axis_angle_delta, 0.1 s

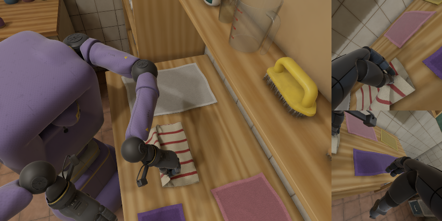R 526 -168 175, 0 0 -100, 100 0 0, 83, tips 17 -11 104, 26 92 107, 7 92 107. L 625 59 101, 0 2 -100, -74 -67 -1, 0, tips 16 -31 107, 26 -42 107, 7 -42 107. Camera 760 -191 821, -31 52 -80, 86 51 0

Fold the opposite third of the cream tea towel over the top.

right position: 0.0 0.0 0.0
left position: 3.5 2.8 -1.4; rotation: 0.34 -0.28 -0.90 0.6; gripper: 0.0; thumb: 0.7 -4.2 -2.5; index: 0.0 2.6 -1.9; middle: 0.0 1.5 -0.9
